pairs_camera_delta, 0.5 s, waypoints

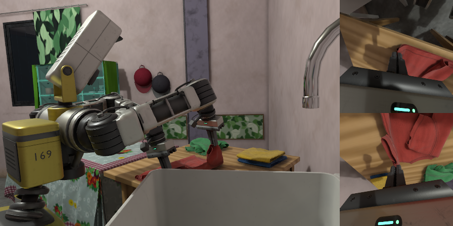R 191 127 1187, 26 90 35, -74 -5 67, 4. L -4 222 1011, 33 94 6, -70 21 68, 3. Base. Camera 400, -5 -99 -12

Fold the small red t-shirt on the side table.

R: position x=-62 y=-1 z=+57 rotation rx=+1.2 ry=+0.1 rz=-1.2 grip=+2 | L: position x=-20 y=-1 z=+17 rotation rx=-5.1 ry=+0.5 rz=-6.5 grip=-3 | base forward=+0 left=+0 turn_left=+0.0
